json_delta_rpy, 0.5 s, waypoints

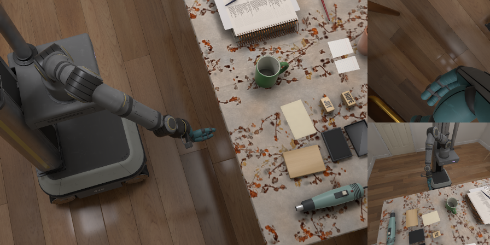R 499 -296 694, 97 0 -25, -25 0 -97, 26, tips 13 20 105, 18 59 105, 3 59 105. Camera 307 -861 2372, 6 35 -94, 96 -27 -4

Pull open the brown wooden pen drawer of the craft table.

{"arm": {"position": {"x": 44.7, "y": -4.4, "z": -22.9}, "rotation": {"roll": -0.3, "pitch": -18.6, "yaw": 0.4}, "thumb": {"thumb_x": 0.1, "thumb_y": -0.3, "thumb_z": 0.1}, "index": {"index_x": 0.0, "index_y": 0.2, "index_z": 0.0}, "middle": {"middle_x": 0.0, "middle_y": 0.2, "middle_z": 0.1}}}
